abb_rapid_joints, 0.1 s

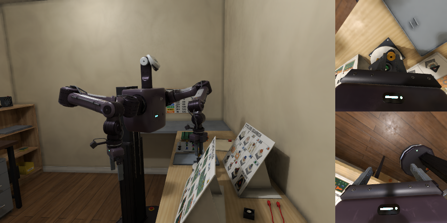R joints 70 137 -78 138 -78 8 -143, 162 -466 145, 0 0 -100, -84 55 0, 110. L joints 106 8 -109 101 -70 12 157, 406 -25 114, 0 0 -100, 43 90 0, 24. Torso joints 690. Base. Camera 753 -1120 545, -44 88 -15, 90 44 -3
T_ROB_R: MoveAbsJ [70.5,137.0,-77.8,138.4,-78.2,8.4,-142.9], vmax, fine, tool0;
T_ROB_R: g_MoveTo 110.0;
T_ROB_L: MoveAbsJ [106.0,7.9,-109.3,101.1,-70.3,12.2,157.3], vmax, fine, tool0;
T_ROB_L: g_MoveTo 23.9;
Set_torso [689.7];
Set_base [0.0,0.0,0.0];

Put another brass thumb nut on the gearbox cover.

T_ROB_R: MoveAbsJ [70.4,136.9,-77.7,138.4,-78.3,8.4,-142.9], vmax, fine, tool0;
T_ROB_L: MoveAbsJ [105.5,7.8,-109.6,100.9,-70.0,11.7,157.1], vmax, fine, tool0;
T_ROB_L: g_MoveTo 0.0;
Set_base [0.0,-0.1,0.0];
